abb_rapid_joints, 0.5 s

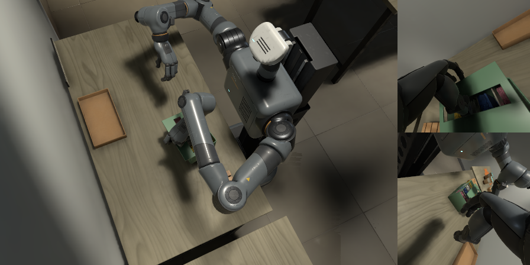R joints -7 70 28 124 -64 93 99, 347 -256 1008, 35 5 -93, -30 95 -7, 50, tips 17 14 124, 27 80 125, 6 80 125, -16 80 121. L joints 84 48 -63 127 -116 109 -72, 394 25 944, -2 1 -100, -94 -34 1, 24, tips 16 -18 108, 26 -73 108, 6 -45 64, -13 -42 57. Torso joints 559. Base. Camera 584 491 2158, -21 -35 -91, -92 39 6
T_ROB_R: MoveAbsJ [-6.8,70.5,28.3,124.2,-64.5,93.4,98.6], vmax, fine, tool0;
T_ROB_R: g_MoveTo 49.7;
T_ROB_R: Set_thumb [16.8,13.8,123.5];
T_ROB_R: Set_index [26.6,80.0,124.6];
T_ROB_R: Set_middle [5.6,80.0,124.9];
T_ROB_R: Set_ring [-15.6,80.1,121.2];
T_ROB_L: MoveAbsJ [83.7,48.2,-63.4,127.0,-116.0,109.4,-71.6], vmax, fine, tool0;
T_ROB_L: g_MoveTo 24.0;
T_ROB_L: Set_thumb [16.1,-18.3,108.4];
T_ROB_L: Set_index [26.4,-72.9,108.2];
T_ROB_L: Set_middle [5.6,-44.6,63.5];
T_ROB_L: Set_ring [-13.5,-42.3,56.8];
Set_torso [559.3];
Set_base [0.0,0.0,0.0];

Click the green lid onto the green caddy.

T_ROB_R: MoveAbsJ [-6.7,70.6,28.3,124.2,-64.3,93.4,98.7], vmax, fine, tool0;
T_ROB_R: Set_thumb [16.9,13.7,123.5];
T_ROB_R: Set_index [26.7,80.2,124.6];
T_ROB_R: Set_ring [-15.7,79.7,121.2];
T_ROB_L: MoveAbsJ [85.4,48.7,-65.6,126.7,-114.8,107.4,-70.7], vmax, fine, tool0;
T_ROB_L: g_MoveTo 9.4;
T_ROB_L: Set_thumb [18.1,-28.1,105.4];
T_ROB_L: Set_index [25.5,-65.0,105.3];
T_ROB_L: Set_middle [5.6,-44.7,63.4];
T_ROB_L: Set_ring [-13.3,-41.5,57.0];
Set_torso [558.4];
